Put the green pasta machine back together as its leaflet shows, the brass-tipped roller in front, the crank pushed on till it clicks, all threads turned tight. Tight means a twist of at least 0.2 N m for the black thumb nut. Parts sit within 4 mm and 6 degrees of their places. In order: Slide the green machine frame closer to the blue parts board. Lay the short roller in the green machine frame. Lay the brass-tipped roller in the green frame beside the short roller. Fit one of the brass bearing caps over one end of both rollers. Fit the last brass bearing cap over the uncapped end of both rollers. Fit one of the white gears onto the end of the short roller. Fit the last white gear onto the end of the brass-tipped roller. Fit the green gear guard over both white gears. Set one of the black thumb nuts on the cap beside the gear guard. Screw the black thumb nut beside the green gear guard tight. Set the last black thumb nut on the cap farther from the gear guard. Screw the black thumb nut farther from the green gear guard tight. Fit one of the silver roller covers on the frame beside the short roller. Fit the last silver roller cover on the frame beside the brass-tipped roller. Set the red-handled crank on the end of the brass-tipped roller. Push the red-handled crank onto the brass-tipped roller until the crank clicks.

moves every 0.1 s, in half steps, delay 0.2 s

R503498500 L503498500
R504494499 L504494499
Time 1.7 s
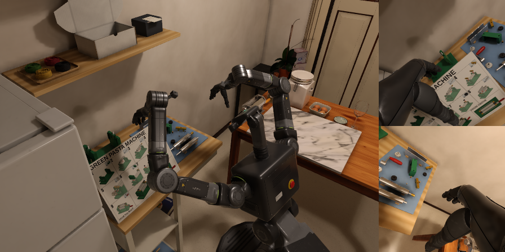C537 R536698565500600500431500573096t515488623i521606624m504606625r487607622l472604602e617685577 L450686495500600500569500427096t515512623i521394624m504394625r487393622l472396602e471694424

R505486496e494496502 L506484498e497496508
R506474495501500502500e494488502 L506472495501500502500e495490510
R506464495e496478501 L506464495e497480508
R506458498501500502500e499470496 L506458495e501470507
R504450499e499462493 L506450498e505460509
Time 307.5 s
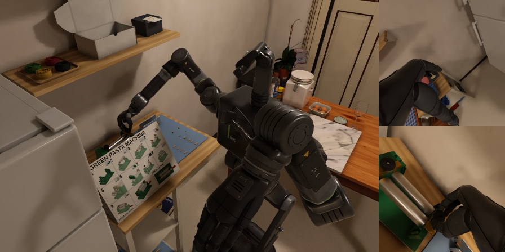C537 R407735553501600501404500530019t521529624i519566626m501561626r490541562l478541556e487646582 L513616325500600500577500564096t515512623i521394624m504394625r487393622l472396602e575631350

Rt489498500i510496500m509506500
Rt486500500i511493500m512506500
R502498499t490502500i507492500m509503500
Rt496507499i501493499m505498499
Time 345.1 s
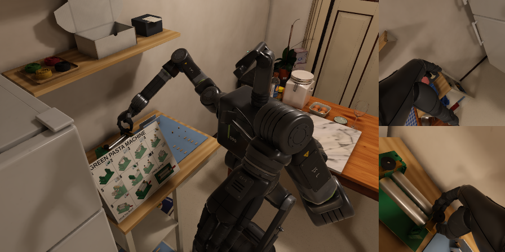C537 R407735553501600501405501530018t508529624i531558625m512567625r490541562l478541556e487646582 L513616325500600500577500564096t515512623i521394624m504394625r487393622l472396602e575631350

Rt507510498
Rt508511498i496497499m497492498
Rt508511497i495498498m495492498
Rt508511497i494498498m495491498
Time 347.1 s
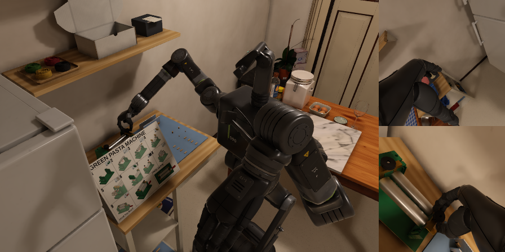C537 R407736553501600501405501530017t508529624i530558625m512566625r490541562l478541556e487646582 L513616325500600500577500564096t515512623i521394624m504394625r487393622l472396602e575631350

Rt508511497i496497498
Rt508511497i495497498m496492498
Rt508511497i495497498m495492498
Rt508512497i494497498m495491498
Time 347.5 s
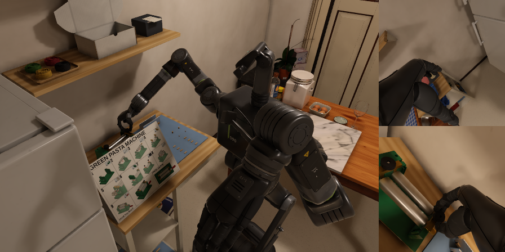C537 R407735553501600501404500530018t510529624i527560626m511565626r490541562l478541556e487646582 L513616325500600500577500564096t515512623i521394624m504394625r487393622l472396602e575631350

Rt508513497i495496498m496491498
Ri495495498m497491498
Rt505513496
Rt503500500i498501500m497499500
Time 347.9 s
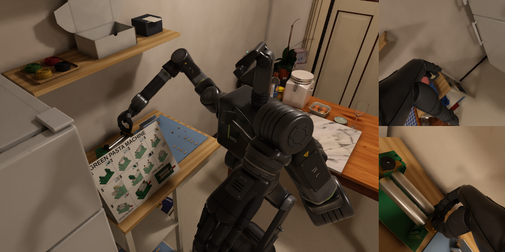C537 R407735554501600501405500530018t517529625i522564626m505561626r490541562l478541556e487646582 L513616325500600500577500564096t515512623i521394624m504394625r487393622l472396602e575631350

Rt503496500i500504500m496502500
Ri501504500m496503500
Rt498496500i504501500m500505500
Rt491497500i508497500m506506500
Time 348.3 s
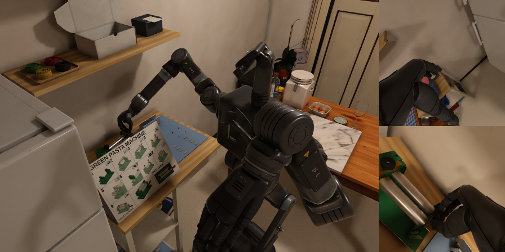C537 R407735553501600501404500530022t522527625i519567626m500561626r490541562l478541556e487646582 L513616325500600500577500564096t515512623i521394624m504394625r487393622l472396602e575631350

Rt487499500i511494500m511506500
Rt488501500i509493500m511505500
Rt494505499i504493499m507500499
Rt500510499i498493499m502495499
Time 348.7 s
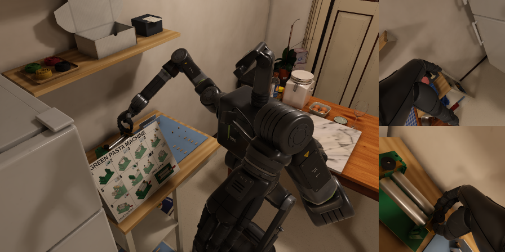C537 R407735553501600501404500530027t511524625i530564626m508568626r490541562l478541556e487646582 L513616325500600500577500564096t515512623i521394624m504394625r487393622l472396602e575631350

Rt504514497i495492498m499491498
Rt507512498i495494499m498491498
Ri496496499
Rt507510498i496496499
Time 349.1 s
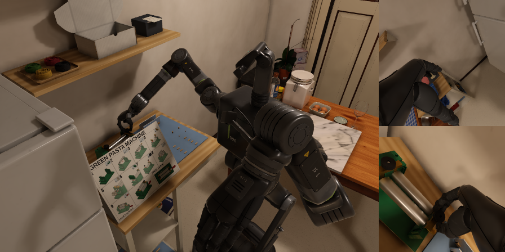C537 R407736553501600501405501530017t508530624i530558625m512565625r490541562l478541556e487646582 L513616325500600500577500564096t515512623i521394624m504394625r487393622l472396602e575631350

Rt507511497i495497498m496493498
Rt508511497i495497498m495492498
Rt508512497i494497498m495492498
Rt508512497i494496498m496491498
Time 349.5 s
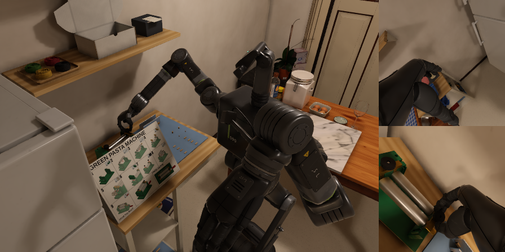C537 R407735553501600501404500530018t511529624i527560626m510564625r490541562l478541556e487646582 L513616325500600500577500564096t515512623i521394624m504394625r487393622l472396602e575631350

Rt507513497i495495498m496491498
Ri496495498m497491498
Rt504501500i498500500m497498500
Rt503498500i499502500m497501500
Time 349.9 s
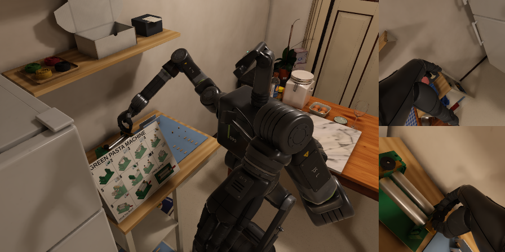C537 R407735554501600501404500530018t518529625i521564626m503560626r490541562l478541556e487646582 L513616325500600500577500564096t515512623i521394624m504394625r487393622l472396602e575631350

Rt503496500i501504500m497503500
Rt500496499i503502499m499504499
Rt494496500i507499500m504506500
Rt488498500i510495500m509507500
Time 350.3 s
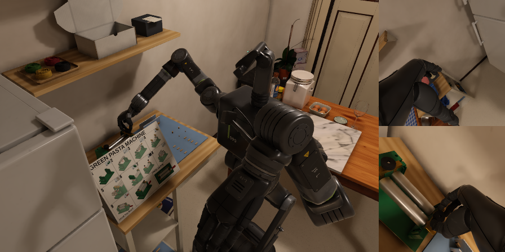C537 R407735553501600501404500530023t522527625i520568626m500562626r490541562l478541556e487646582 L513616325500600500577500564096t515512623i521394624m504394625r487393622l472396602e575631350

Rt486500500i510493500m511505500
Rt491503500i506493500m508502500
Rt498508499i500493499m504497499
Rt503513498i495492498m500492499
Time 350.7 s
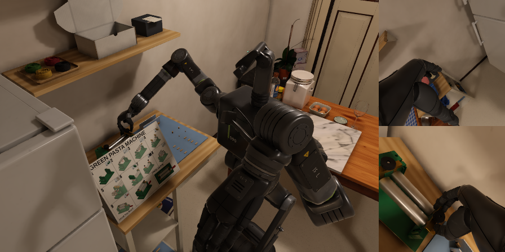C537 R407735553501600501405501530026t509524624i532562626m510569626r490541562l478541556e487646582 L513616325500600500577500564096t515512623i521394624m504394625r487393622l472396602e575631350

Rt504514497i494493498m499491498
Rt507511498i496496499m498492498
Ri496496499
Rt508510498i496497499m497493498
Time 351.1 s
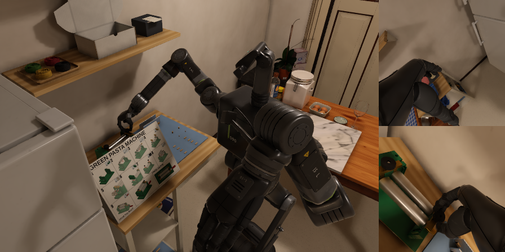C537 R407736553501600501404500530016t508530624i529558625m512565625r490541562l478541556e487646582 L513616325500600500577500564096t515512623i521394624m504394625r487393622l472396602e575631350

Rt508511497i495497498m496492498
Rt508511497i495497498m495492498
Rt508512497i494496498m495491498
Rt507512497i494496498m496491498
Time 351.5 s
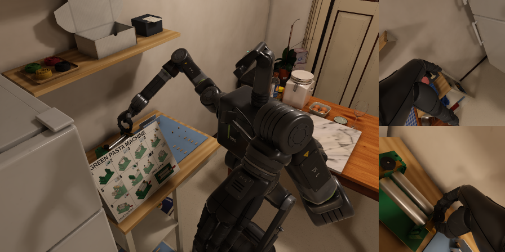C537 R407735553501600501404500530018t512529624i526561626m509564625r490541562l478541556e487646582 L513616325500600500577500564096t515512623i521394624m504394625r487393622l472396602e575631350

Rt506513497i495495498m497491498
Ri496494498
Rt503499500i499501500m497500500
Rt503496500i501504500m496503500
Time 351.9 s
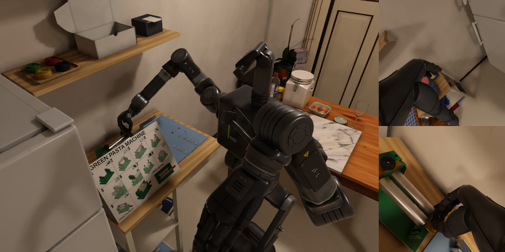C537 R407735554501600501404500530018t519529625i520565626m503560626r490541562l478541556e487646582 L513616325500600500577500564096t515512623i521394624m504394625r487393622l472396602e575631350

Rt501495500m497504500
Rt497496500i505501500m502505500
Rt490497500i509497500m507506500
Rt487499500i511493500m511506500
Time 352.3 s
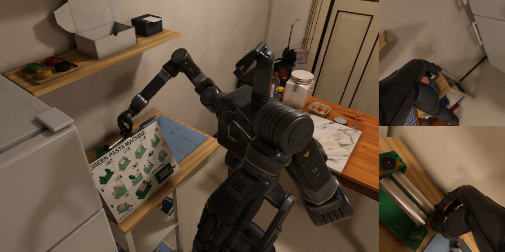C537 R407735553501600501404500530025t522526625i520568626m499563626r490541562l478541556e487646582 L513616325500600500577500564096t515512623i521394624m504394625r487393622l472396602e575631350

Rt489502500i508492500m510503500
Rt495506499i502493499m506499499
Rt501511499i497493499m502494499
Rt504514497i494492498m499491498
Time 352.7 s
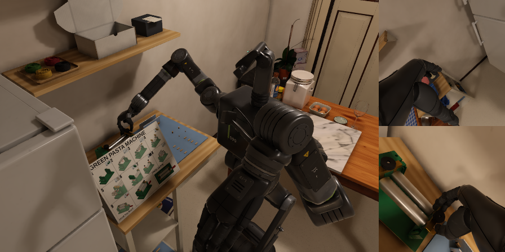C537 R407735553501600501405501530024t508525625i532561626m511569626r490541562l478541556e487646582 L513616325500600500577500564096t515512623i521394624m504394625r487393622l472396602e575631350

Rt507511498i495495499m498492499
hold
Rt507510498i496496498m497493498
Rt507511497i496497498m497493498
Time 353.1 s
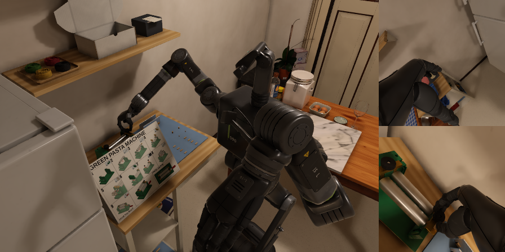C537 R407735553501600501404500530017t509530624i529558626m512565626r490541562l478541556e487646582 L513616325500600500577500564096t515512623i521394624m504394625r487393622l472396602e575631350

Rt508511497i495497498m496492498
Rt508512497i494497498m495492498
Rt508512497i494496498m495491498
Ri494495498m496491498
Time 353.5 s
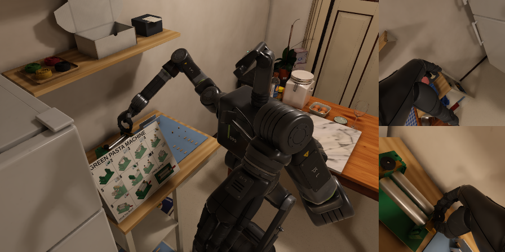C537 R407735554501600501404500530018t513529624i526562626m508564626r490541562l478541556e487646582 L513616325500600500577500564096t515512623i521394624m504394625r487393622l472396602e575631350

Rt505513496
Rt503500500i498501500m498499500
Rt503497500i500503500m497502500
Rt502495500i501504500m496503500
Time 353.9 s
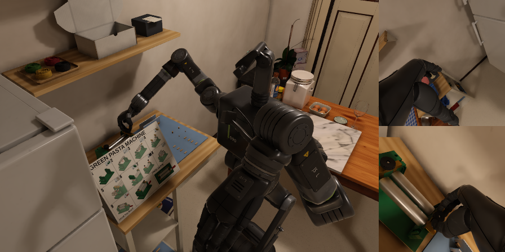C537 R407735554501600501404500530017t520530624i519565626m502560626r490541562l478541556e487646582 L513616325500600500577500564096t515512623i521394624m504394625r487393622l472396602e575631350

Rt499496500i503502500m499504500
Rt493496500i507499500m505506500
Rt488499500i510494500m510506500
R502498499t487501500i510492500m512505500
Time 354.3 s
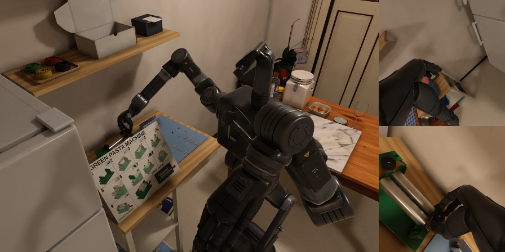C537 R407735553501600501404500530026t521525625i522568626m500564626r490541562l478541556e487646582 L513616325500600500577500564096t515512623i521394624m504394625r487393622l472396602e575631350

Rt492504499i505493499m508501499
Rt498509499i499493499m503496499
Rt503513498i495493498m499492498
Rt504513498i495493499m498491499
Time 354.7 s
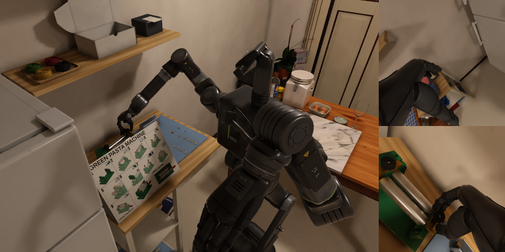C537 R407736553501600501404501530022t507526624i532560625m512569625r490541562l478541556e487646582 L513616325500600500577500564096t515512623i521394624m504394625r487393622l472396602e575631350

Rt507510498i496496499
Ri496496499m498492498
Rt508510497i496497498m497492497
Rt508510497i495497498m496492497
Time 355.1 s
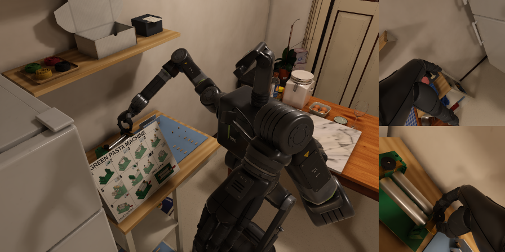C537 R407735553501600501404500530016t509530624i529558626m512565626r490541562l478541556e487646582 L513616325500600500577500564096t515512623i521394624m504394625r487393622l472396602e575631350

Rt508511497i494497498m495492498
Rt508512497i494496498m495491498
Rt507512497i494496498m496491498
Ri495495498m497491498
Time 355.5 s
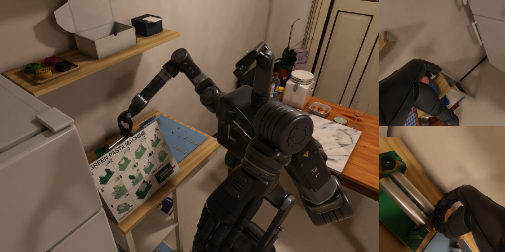C537 R407736553501600501404500530018t515529624i524562626m507563626r490541562l478541556e487646582 L513616325500600500577500564096t515512623i521394624m504394625r487393622l472396602e575631350

Rt504512497
Rt502498500i499502500m497500500
Rt502495500i501504500m496503500
R501498497t500494500i502503500m498504500
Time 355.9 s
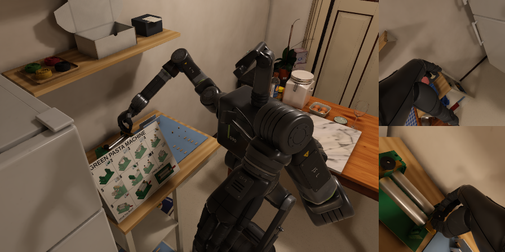C537 R407736554501600501404500530017t521530624i519565626m502560626r490541562l478541556e487646582 L513616325500600500577500564096t515512623i521394624m504394625r487393622l472396602e575631350

Rt496495500i506500500m503505500
Rt490498500i509496500m508506500
Rt487500500i510493500m511506500
Rt490503500i507493500m509503500
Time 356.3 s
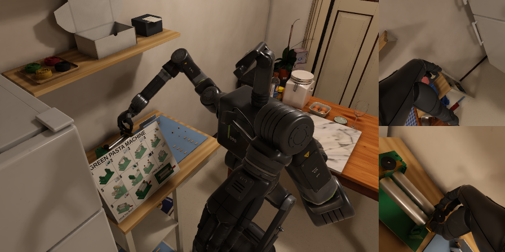C537 R407736553501600501404500530027t519524624i524568626m502565626r490541562l478541556e487646582 L513616325500600500577500564096t515512623i521394624m504394625r487393622l472396602e575631350

Rt496507499i501493499m505498499
Rt502512499i496493499m501493499
Rt504514498i494492498m499491498
Rt506510499i496495499m498492499
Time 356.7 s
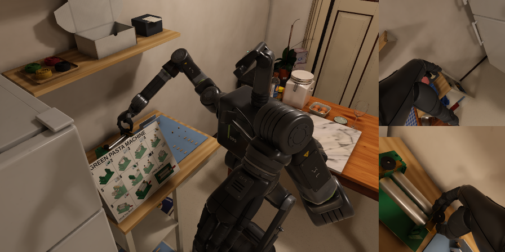C537 R407736553501600501405501530019t508528624i531559625m512567625r490541562l478541556e487646582 L513616325500600500577500564096t515512623i521394624m504394625r487393622l472396602e575631350

Rt507510498i497496499m498492498
Ri496497499m497492498
Rt508510497i495497498m496492497
Rt508511497i494497498m495492498
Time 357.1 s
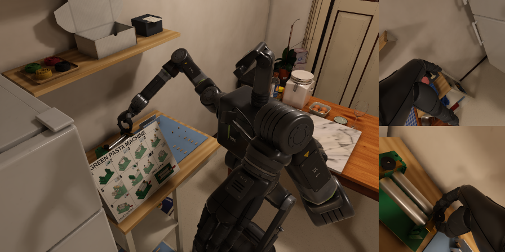C537 R407736553501600501404500530017t510530625i529558626m512565626r490541562l478541556e487646582 L513616325500600500577500564096t515512623i521394624m504394625r487393622l472396602e575631350

Rt508511497i494497498m495491498
Rt507512497i494496498m496491498
Rt506512497i495495498m497491498
Rm499491497
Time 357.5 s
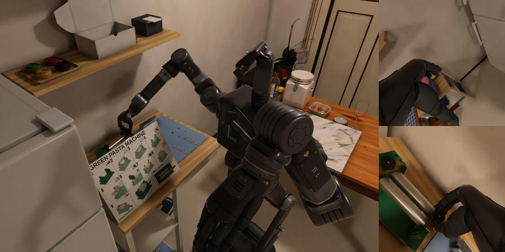C537 R407736553501600501404500530018t516529625i523563626m505562626r490541562l478541556e487646582 L513616325500600500577500564096t515512623i521394624m504394625r487393622l472396602e575631350

Rt503499500i498501500m498499500
Rt503496500i500504500m497502500
Rt502495500i501504500m497503500
Rt498496499i504502499m500504499
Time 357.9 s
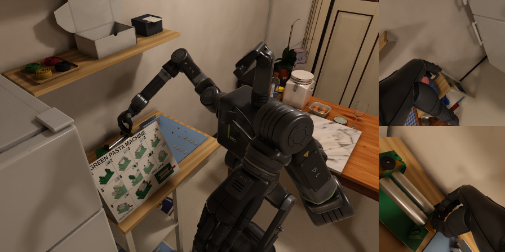C537 R407736554501600501404500530019t521529625i519565626m501560626r490541562l478541556e487646582 L513616325500600500577500564096t515512623i521394624m504394625r487393622l472396602e575631350

Rt491497500i508498500m506506500
Rt487499500i511494500m511506500
Rt487501500i509493500m511505500
Rt493505499i504493499m507500499
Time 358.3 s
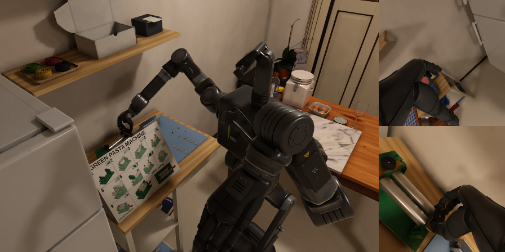C537 R407736553501600501404500530027t516524624i526567626m504566626r490541562l478541556e487646582 L513616325500600500577500564096t515512623i521394624m504394625r487393622l472396602e575631350

Rt500510499i498493499m502495499
Rt504514498i495492499m499491499
Rt507511499i495494499m498491499
Rt507510498i496496499
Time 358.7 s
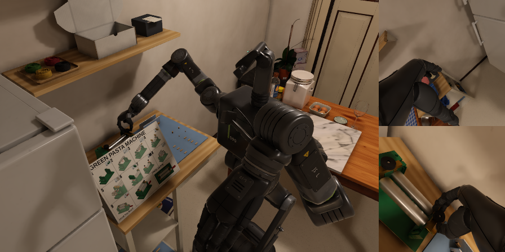C537 R407736553501600501405501530017t508530624i531558625m512566625r490541562l478541556e487646582 L513616325500600500577500564096t515512623i521394624m504394625r487393622l472396602e575631350

Rt507510498m497492498
Rt507510497i496497498m496492497
Rt508511497i495498498m496492497
Rt508511497i494498498m495491497
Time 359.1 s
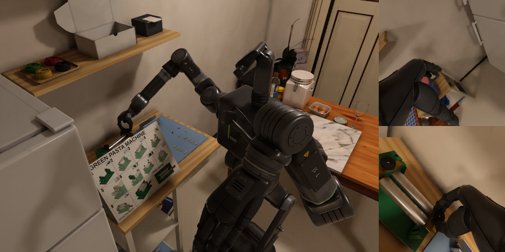C537 R407736553501600501404500530017t510530624i528558626m511565626r490541562l478541556e487646582 L513616325500600500577500564096t515512623i521394624m504394625r487393622l472396602e575631350

Rt508512497i494497498m495491498
Rt507512497i494496498m496491498
Rm498491498
Rt503500500i497501500m498498500
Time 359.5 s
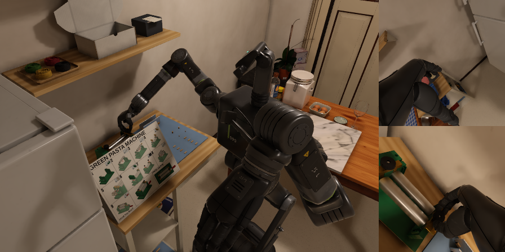C537 R407736553501600501404500530018t517529624i522563626m504562626r490541562l478541556e487646582 L513616325500600500577500564096t515512623i521394624m504394625r487393622l472396602e575631350

Rt503497500i499503500m497500500
Rt503495500i500505500m496502500
Rt500496500i503503500m499503500
Rt494496500i507499500m504506500
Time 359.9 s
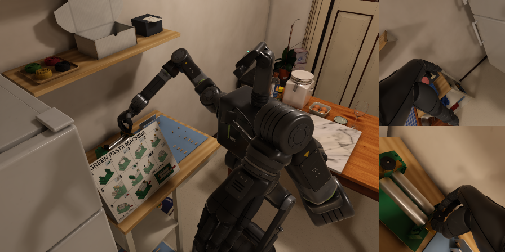C537 R407736553501600501404500530021t521528625i519566626m500561626r490541562l478541556e487646582 L513616325500600500577500564096t515512623i521394624m504394625r487393622l472396602e575631350

Rt488499500i510495500m510507500
Rt487500500i510492500m512505500
Rt491503499i506493499m509501499
Rt497508499i500493499m504496499
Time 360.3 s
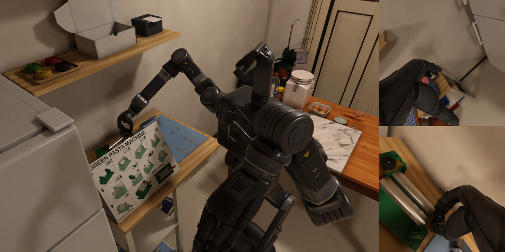C537 R407736553501600501404501530028t513524625i528565626m506568626r490541562l478541556e487646582 L513616325500600500577500564096t515512623i521394624m504394625r487393622l472396602e575631350

Rt503513498i496493498m500492498
Rt504514498i494493499m498491499
Rt507510498i496496499m498492498
hold
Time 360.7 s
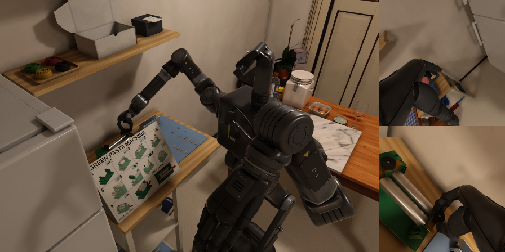C537 R407736553501600501405501530016t508530624i530557625m512566625r490541562l478541556e487646582 L513616325500600500577500564096t515512623i521394624m504394625r487393622l472396602e575631350

Rt508510498i496497499m497492498
Rt508510498i495498499m496492498
Rt508511497i494498498m495491497
Rt508512497i494497498m495491498
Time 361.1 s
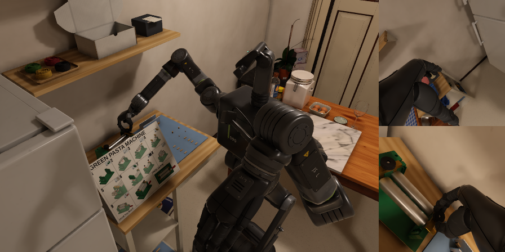C537 R407736553501600501404500530017t511529624i527559626m511565626r490541562l478541556e487646582 L513616325500600500577500564096t515512623i521394624m504394625r487393622l472396602e575631350

Rt507512496i495496498m496490497
Rt506512496i495495498m497490497
hold
Rt501508498i498496498m499495498
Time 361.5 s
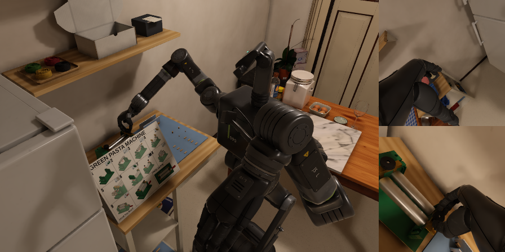C537 R407736554501600501405500530018t518529624i521563626m504562626r490541562l478541556e487646582 L513616325500600500577500564096t515512623i521394624m504394625r487393622l472396602e575631350

Rt501501499i500501499m498499499
Rt502495500i501505500m496502500
Rt501495500m497503500
Rt499495500i503502500m500503500
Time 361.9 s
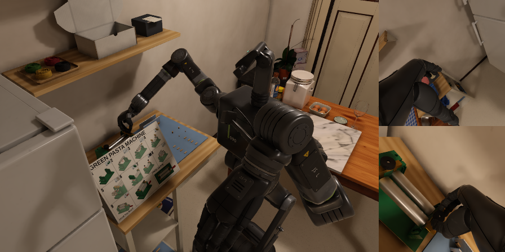C537 R407736554501600501404500530019t521529624i519566625m501561625r490541562l478541556e487646582 L513616325500600500577500564096t515512623i521394624m504394625r487393622l472396602e575631350

Rt496497500i505499500m503504500
Rt494498500i506498500m504504500
Rt501500500i499500500m499500500
R502498499t499500500i498502500m501501500r500500501
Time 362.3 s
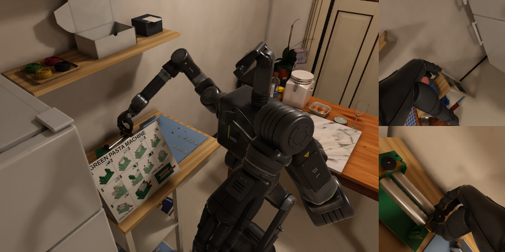C537 R407736553501600501404500530027t519524624i523568625m501565625r490541562l478541556e487646582 L513616325500600500577500564096t515512623i521394624m504394625r487393622l472396602e575631350

Rt497500500i499502500m503504500r500500502l500500502
hold
Rt498503500i501496500m504496500r500499503l501499503
Rt499504501m502495500
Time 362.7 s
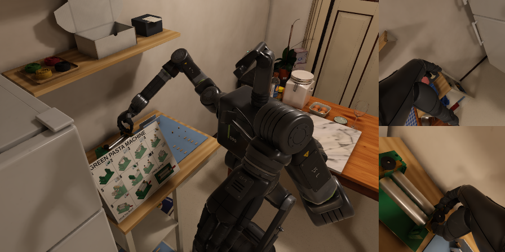C537 R407736553501600501405500530030t516524624i523569625m504568625r490541564l478540557e487646582 L513616325500600500577500564096t515512623i521394624m504394625r487393622l472396602e575631350

Ri500495500m501495500
Rt500504500i500495500m500495500
Rt500506500i500495500m500499500
Rt500502499i500499500m500499499
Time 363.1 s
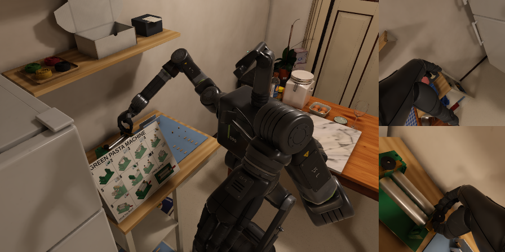C537 R407736553501600501405500530022t515527625i524564625m506565626r490540566l479539559e487646582 L513616325500600500577500564096t515512623i521394624m504394625r487393622l472396602e575631350

Rt500506498i499498499m500497498r500500499
Rt501510497i499496498m500494498r500500497l500500498
Rt501511497i499495498
Rr500500497l501500497
Rr500500497
Rr500500497l501501498
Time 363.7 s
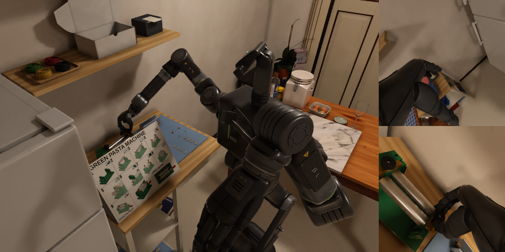C537 R407736553501600501405501530019t515528624i524563625m506563625r490540564l479540558e487646582 L513616325500600500577500564096t515512623i521394624m504394625r487393622l472396602e575631350

Rr500500497l500500498
hold
Rr500501497l500500498
hold
Rt500510498l500501498
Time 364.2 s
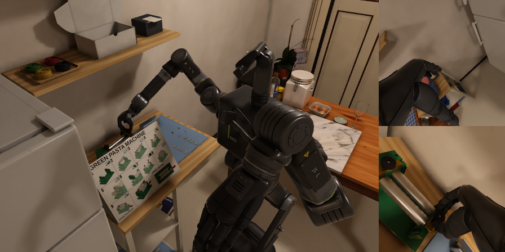C537 R407736553501600501405500530019t515529624i524563625m506563626r490540560l479540554e487646582 L513616325500600500577500564096t515512623i521394624m504394625r487393622l472396602e575631350

hold
Rr499501499l500501498
hold
hold
Rr500501499
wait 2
Rt500507498i500497499m500497499r500499501l500500501
Rt500497500i502503500m498503500r500499502
Rt500495500i503504500m498504500r500499503l500499502
Rt497496500i504502500m501505500l501499502
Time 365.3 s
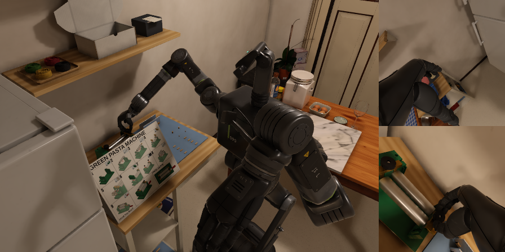C537 R407736553501600501405500530020t515529624i524563625m506564626r490542556l478541551e487646582 L513616325500600500577500564096t515512623i521394624m504394625r487393622l472396602e575631350

Rt494498500i505498500m505504500r500500502l501499502
Rt492500500i505496500m507503500r500500502
Rt494502500i504495500m506501500l500500501
Rt498506500i500495500m503497500l500500501
